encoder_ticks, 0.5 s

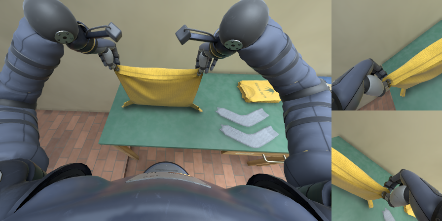R joints 77 32 -53 126 55 -115 72, 471 -107 1139, 4 0 -100, 100 -1 4, 0, tips 17 43 122, 22 58 126, 4 58 124, -12 53 122, -27 55 109. L joints 67 49 -38 129 60 -109 57, 474 213 1139, 3 0 -100, -100 0 -3, 0, tips 17 -48 120, 16 -62 125, 3 -57 124, -12 -54 122, -27 -56 109. Torso joints 722. Base. Head 3 58. Camera 119 3 1419, 53 3 -85, 5 -100 0
2927,2412,1443,3484,2673,735,2866,0,17,43,122,22,58,126,4,58,124,-12,53,122,-27,55,109,2808,2611,1612,3516,2728,812,2694,0,17,-48,120,16,-62,125,3,-57,124,-12,-54,122,-27,-56,109,722,0,0,2048,2082,2709

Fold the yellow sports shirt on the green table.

3080,2429,1408,3476,2824,736,2933,0,17,58,116,21,47,121,4,54,123,-12,53,122,-27,55,109,2986,2649,1537,3509,2867,805,2750,0,20,-74,103,19,-39,116,4,-48,119,-12,-54,122,-27,-56,109,722,0,0,2048,2080,2709
